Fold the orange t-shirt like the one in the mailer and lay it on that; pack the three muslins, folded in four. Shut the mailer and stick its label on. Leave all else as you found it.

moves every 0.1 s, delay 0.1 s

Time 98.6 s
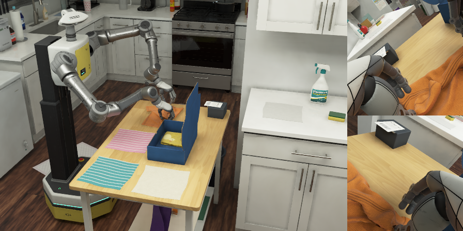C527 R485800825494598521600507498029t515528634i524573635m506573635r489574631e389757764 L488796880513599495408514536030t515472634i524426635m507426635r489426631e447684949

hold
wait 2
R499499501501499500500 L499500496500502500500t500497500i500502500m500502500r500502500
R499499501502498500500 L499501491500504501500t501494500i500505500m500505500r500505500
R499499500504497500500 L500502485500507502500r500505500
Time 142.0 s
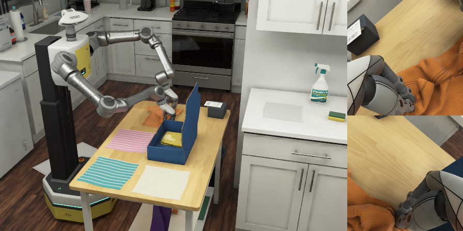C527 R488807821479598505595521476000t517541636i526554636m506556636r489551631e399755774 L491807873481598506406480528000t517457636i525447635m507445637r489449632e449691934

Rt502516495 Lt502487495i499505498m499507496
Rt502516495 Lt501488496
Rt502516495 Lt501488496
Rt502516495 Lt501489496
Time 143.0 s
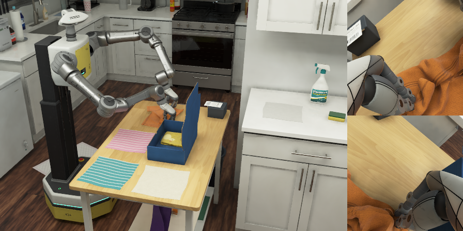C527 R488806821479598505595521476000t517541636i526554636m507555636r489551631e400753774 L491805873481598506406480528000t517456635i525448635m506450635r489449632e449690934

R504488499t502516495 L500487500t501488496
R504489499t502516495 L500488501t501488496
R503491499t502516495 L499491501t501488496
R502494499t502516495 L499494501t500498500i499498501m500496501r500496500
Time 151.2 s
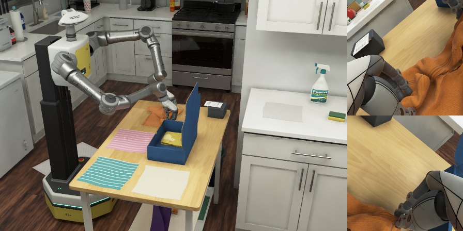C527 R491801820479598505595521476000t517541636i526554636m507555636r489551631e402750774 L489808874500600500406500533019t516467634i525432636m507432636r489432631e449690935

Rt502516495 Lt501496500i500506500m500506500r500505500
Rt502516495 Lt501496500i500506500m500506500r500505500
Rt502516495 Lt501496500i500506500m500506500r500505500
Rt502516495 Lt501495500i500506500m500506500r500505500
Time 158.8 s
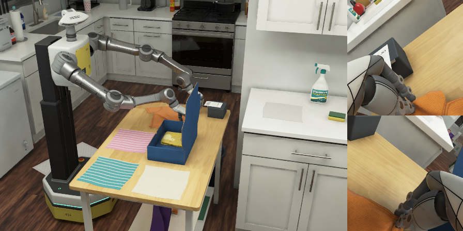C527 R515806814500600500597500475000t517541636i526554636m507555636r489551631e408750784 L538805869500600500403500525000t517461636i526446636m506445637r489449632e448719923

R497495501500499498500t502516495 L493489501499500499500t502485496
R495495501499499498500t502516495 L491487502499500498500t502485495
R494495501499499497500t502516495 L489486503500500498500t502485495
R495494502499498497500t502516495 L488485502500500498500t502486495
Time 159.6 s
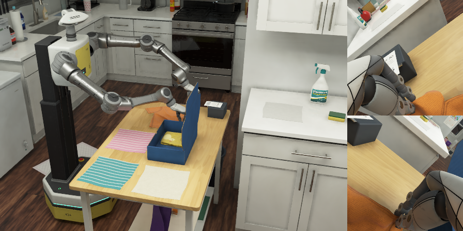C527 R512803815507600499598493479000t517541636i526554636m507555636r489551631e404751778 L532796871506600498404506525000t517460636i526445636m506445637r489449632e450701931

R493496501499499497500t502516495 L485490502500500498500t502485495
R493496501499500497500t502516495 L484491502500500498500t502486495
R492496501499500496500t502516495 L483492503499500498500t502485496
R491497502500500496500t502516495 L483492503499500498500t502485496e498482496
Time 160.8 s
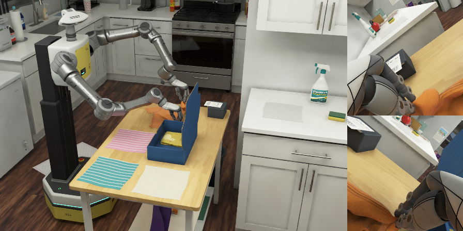C527 R504800816522597496595478481000t517541636i526554636m507555636r489551631e395759772 L514790874517599496405517525000t517460636i526445636m506445637r489449632e448683936

R491501502499500497500t502516495 L483504504499500497500t502485495
R492501502499500497500t502516495 L483505503t502485495
R492502502499500496500t502516495 L483506503500500498500t502485496
R492503501500500496500t502516495 L484506503499500497500t502485496
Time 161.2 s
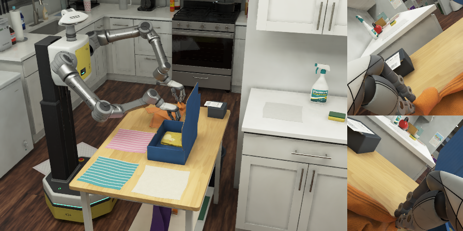C527 R501801817527596494594472481000t517541636i526554636m507555636r489551631e391762771 L507792875520598494405521525000t517460636i526445636m506445637r489449632e448685941

R493502501500500496500t502516495 L485507503499500497500t502485496
R493502502499500497500t502516495 L486507503500500498500t502486495
R493502502499500497500t502516495 L487508503500500498500t502486495
R494503501499500497500t502516495e496503498 L488508502499500498500t502486495
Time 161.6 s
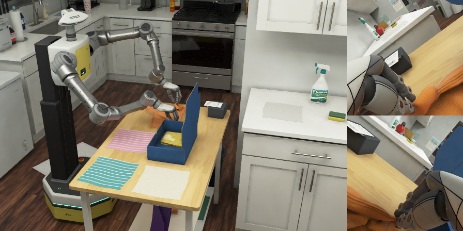C527 R498802817532595493593467481000t517541636i526554636m507555636r489551631e388765770 L501795877524597494406525525000t517460636i526445636m506445637r489449632e448688943

R494504501500500497500t502516495 L488510502499500498500t502485496
R494503501500500497500t502516495 L488511502500500498500t502485496
R494504501499500497500t502516495 L489511502500500498500t502485496e502513497
R495504501499500497500t502516495 L490512502499500498500t502485496e502514497
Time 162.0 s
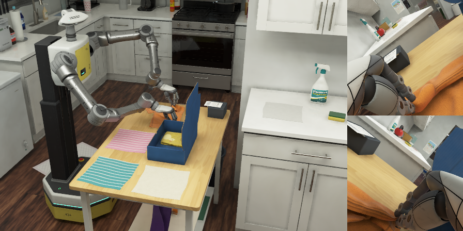C527 R496804818536593493591463481000t517541636i526554636m507555636r489551631e386766770 L497799877527596493407527524000t517460636i526445636m506445637r489449632e449693945

R495505502499500497500t502516495 L491513502499500498500t502485495
R495505501500500497500t502516495 L491513502500500498500t502486495
R496504501t502516495 L493510501500500498500t502486495
R497503500500500498500t502516495 L495507501t502485496
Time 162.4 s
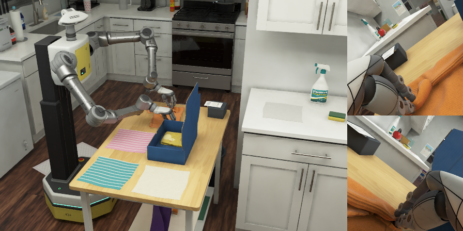C527 R495806818540591492590459482000t517541636i526554636m507555636r489551631e383769770 L494805878529595492408530524000t517460636i526445636m506445637r489449632e449698944

Rt502516495 L497504501t502485496
Rt502516495 Lt502485496
Rt502516495 Lt502486496
Rt502516495 Lt502486495
Rt502516495 Lt502486495
Rt502516495 Lt502486496
Rt502516495 Lt502485496
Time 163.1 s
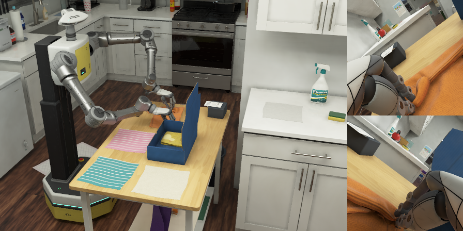C527 R495807818541591492589458482000t517541636i526554636m507555636r489551631e382769770 L493806878530595492408531524000t517461636i526445636m506445637r489449632e449699945

Rt502516495 L501500500t502485496
Rt502516495 Lt502485496
Rt502516495 Lt502486495
Rt502516495 Lt502486495
Rt502516495 Lt502486495
Rt502514496i498494498m500498499r500501500 Lt502487496i498507498m500505497r500499500
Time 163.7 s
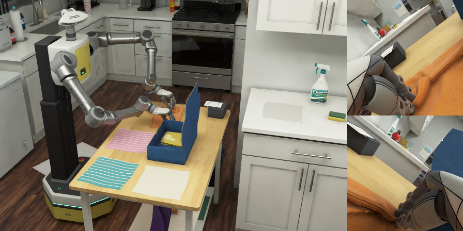C527 R495807818541591492589458482000t517541636i526554636m507555636r489551631e383769770 L493807878530595492408531524000t517461635i526446636m506445637r489449632e449700944

Rt500505498i499502500m500505500r500509501 Lt500495498i499498500m500497498r499491500
Rt499493499i500513501m500513500r500514501 Lt499506499i500487501m500486499r500484500
Rt498487498i499515499m500516500r500517500 Lt498511499i501481500m500486500r500481501
Rt498486499i500518500m500513500r500511499 Lt498512500i500482500m500486500r500490499
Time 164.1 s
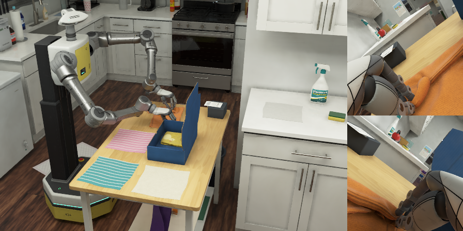C527 R495807818541591492589458482013t516536635i525563636m507567636r489565632e382769770 L493807878530595492408531524015t516466634i525435637m507434636r489433632e449700944

Ri499511499r500509499 Lt499507500i499491499r500492499
hold
Rt500499500 Li500500499
hold
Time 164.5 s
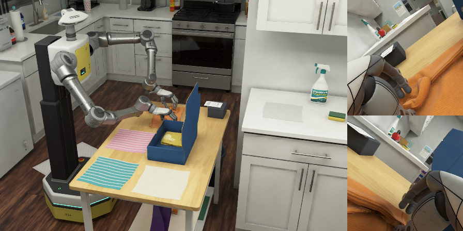C527 R495807818541591492589458482030t515527634i524573635m507574636r489574631e382769770 L493807878530595492408531524030t515472634i525426635m507426636r489425631e449700944

Ri500499500
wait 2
R498499500 L498499501
R496499501 L496499501
R495498501 L494499501
R493497501 L493498502e500498498
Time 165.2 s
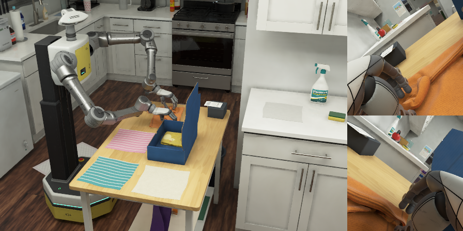C527 R493807818541591492589458482030t515527634i524573635m507574636r489574631e382770770 L492807878530595492408531524030t515472634i525426635m507426636r489425631e449700945

R493497501 L493497502e500497498
R494496502500500502500 L494495501500500501500e500494497
R495494501500500504500 L495494501501500503500e500492497
R495492501501500505500 L496493501501500503500
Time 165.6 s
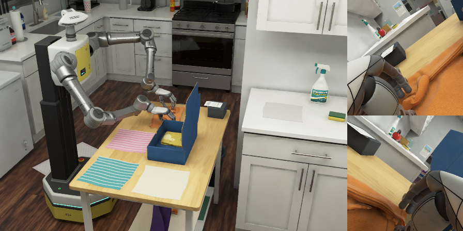C527 R491806819539592492590461482030t515527634i524573635m507574636r489574631e382769769 L490805879528596492407529524030t515472634i525426635m507426636r489425631e449697944

R496491501501500505500 L497491501501500503500
R496489501501500504500 L497489500501500503500
R497489501501500504500 L497488500501500504500
R497488500501500504500 L498487500501500503500
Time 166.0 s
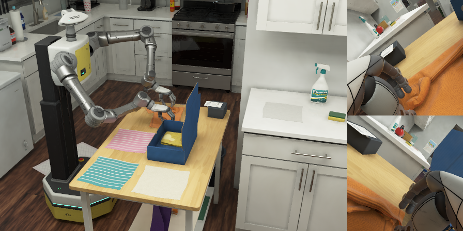C527 R490802819533594494592467481030t515527634i524573635m507574636r489574631e383767767 L489801879524597494406524525030t515472634i525426635m507426636r489425631e449692945

R498488500500500504500 L499488500501500503500
R499490501500500503500 L500489500
R499493501 L500492501500500501500
R499496500500500501500 L499496501
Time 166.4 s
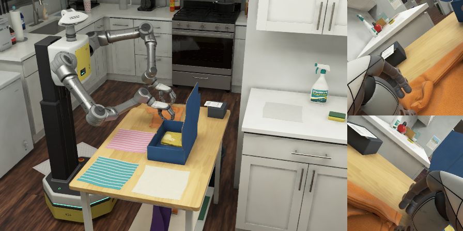C527 R489798819529596494594471481030t515527634i524573635m507574636r489574631e385765767 L489797879521598494406522525030t515472634i525426635m507426636r489425631e448687945

hold
hold
hold
R493498502500500501500t500497500i500503500m500503500r500503500e501496498 L492498501500500502500t500502500i500498500m500498500r500498500
R486496504501500503500i500504500m500504500r500504500 L485497502501499503500t499505499i500495500m500495499r500495500
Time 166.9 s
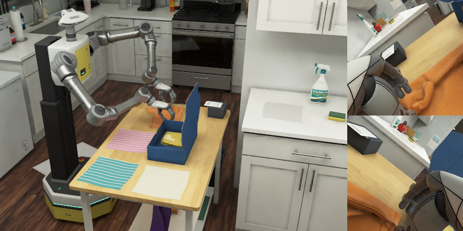C527 R489798819528596494594471481030t515527634i524573635m507574636r489574631e386764766 L489797879520598494405521525030t515473634i525426635m507426636r489425631e448687945

R479495506501500506500 L477496504501498504500t499504500m500496500
R475497507501500507500t500499500 L471497504501498505500
R473497507502500508500t500499500 L468497504502497506500t500501500m500499500
R473498508502500509500 L466499504502497507500e499493495
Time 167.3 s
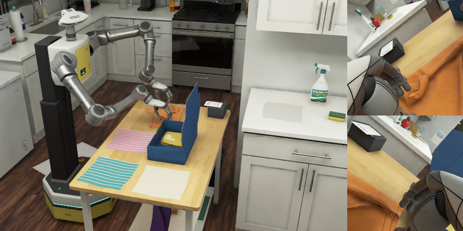C527 R478797822519598496596481480037t514524634i525577635m507578636r489578631e384764764 L477796881513599497403514522039t514477634i525421635m507422635r489421631e447684946

R474501507501499510500e500498497 L465502504502497507500
R476504507501498509500e500497497 L466505504502497506500
R479506506501497508500 L468509503501497505500
R481509506501497508500 L471512502501497505500
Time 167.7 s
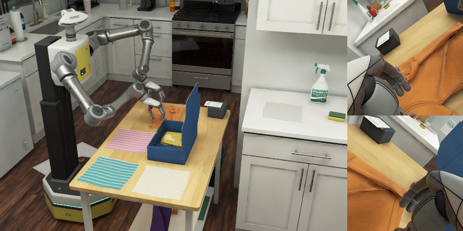C527 R469798825508600498598492482037t514524634i525577635m507578636r489578631e383764763 L464797882506600499402506518040t514477634i525421635m507421635r489420631e448684944

R485509504501498507500 L477511502501498504500
R490506503501499505500 L483508501501499503500
R495503502 L490505501
R498500501
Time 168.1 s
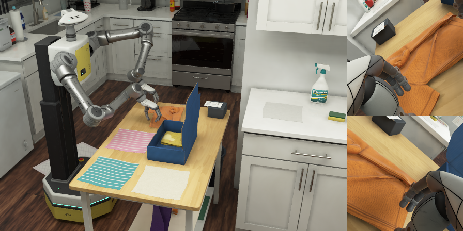C527 R463802826500600500599500485037t514524634i525577635m507578636r489578631e382765763 L455802883501600500401501515040t514477634i525421635m507421635r489420631e448688942

hold
hold
R499502500 L498502500
R498505500500500499500 L498505500499500499500
R497509500500500498500 L498508501499500498500
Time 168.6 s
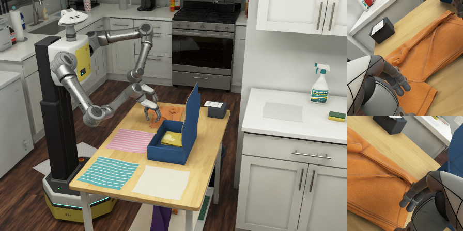C527 R463803826500600500599500484037t514524634i525577635m507578636r489578631e381765763 L455803883501600500401501516040t514477634i525421635m507421635r489420631e449689942

R497511501500500497500 L497510501
R497513501 L497512501500500498500
R497513500499500498500 L498512500500500497500
R497511500499500498500 L497510501
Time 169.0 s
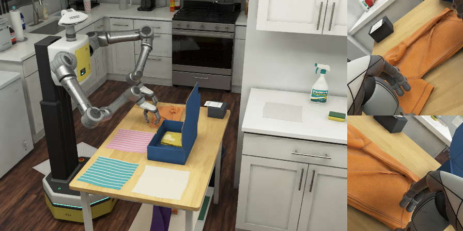C527 R463807826503600500599497485037t514524634i525577635m507578636r489578631e378768763 L454808883503600499401503516040t514477634i525421635m507421635r489420631e449695941

R498507500500500498500 L498506501500500498500
L498503501
hold
L499500500
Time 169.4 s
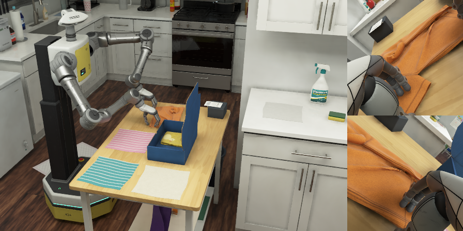C527 R462810826505600499599495485037t514524634i525577635m507578636r489578631e377769763 L454810883505600499401505516039t514477634i525421635m507421635r489420631e450697941

hold
Rt500502500i500499500m500498500r500499500 L500500500t500499500i500501500m500501500r500501500
R500500500t501505500i500496500m500495500r500496500 L501500500t501496500i500505500m500505500r500504500
R502500500m500494500r500496500 L502500500
R503500500t501505500i500496500m500494500r500496500 L503500500i500505500m500505500r500504500
R503500500t501504500i500496500m500494500r500496500 L503500500t501496500i500505500m500505500r500504500
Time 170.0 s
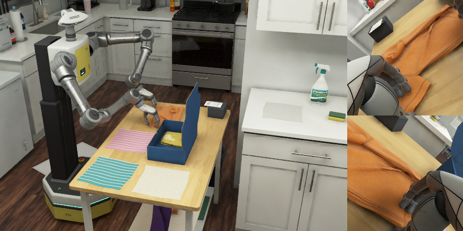C527 R463810826505600499599495485029t515527634i524573635m507572636r489574631e377769764 L454810883505600499401505516032t514474634i525426635m507426635r489424631e450697941

R503500500t501504500i500496500m500494500r500496500 L503500500i500505500m500505500r500504500
R503500500t501504500i500496500m500494500r500496500 L503500500t501496500i500505500m500505500r500504500
R503500500t501504500i500496500m500494499r500496500 L503500500t501496500i500505500m500505500r500504500
R503500500t501505500i500496500m500494499r500496500 L504500500t501496500i500505500m500505500r500504500
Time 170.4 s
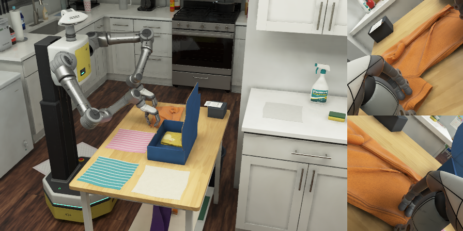C527 R464810826505600499599495484019t515531634i524568635m507565636r489569631e378769764 L456810883505600499401505516023t515472634i525432635m507432635r489429631e450697941

R503500500t501505500i500496500m500495500r500496500 L504500500t501495500i500505500m500505500r500504500
R502500500t501505500i500496500m500495500r500496500 L503500500t501495500i500505500m500505500r500504500
R502500500t501505500i500496500m500495500r500496500 L503500499t501495500i500505500m500505500r500504500
R502500500t501505500i500496500m500495500r500496500 L502500499t501495500i500505500m500505500r500504500
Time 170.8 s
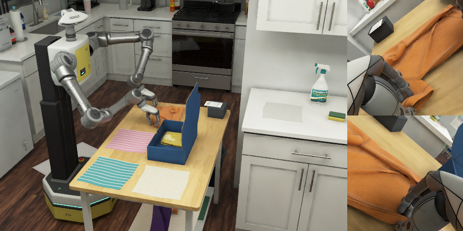C527 R466810826505600499599495484008t516536635i524563635m507558635r489564631e378769764 L457810883505600499401505516012t516467634i525438635m507439635r489435631e450696941

R502500500t501505500i500496500m500495500r500495500 L501500500t501495500i500505500m500505500r500504500
Rt501506500i500496500m500495500r500495500 Lt501495500i500505500m500505500r500504500
Rt501507499i500496500r500495500 Lt501495500i500506499m500505500r500504500
Rt501508499i500495500r500495500 Lt501495500i500505499m500505500r500505500
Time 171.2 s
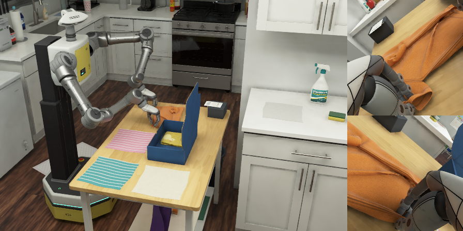C527 R467810826505600499599495485002t516538636i525558635m507554636r489558631e379768764 L458810883505600499401505516001t517461635i525445636m507444636r489440631e450696941

Rt501504499i500495500m500498499r500495500 Lt501494500r500505500
Ri500494499r500496500 Lt501493499r500505500
Rt501510497i499496498m499495498 Lt501493498i498504499m499504499r500505500
Rt502515496i499495498m499494498 Lt501488497i498507498m499505498
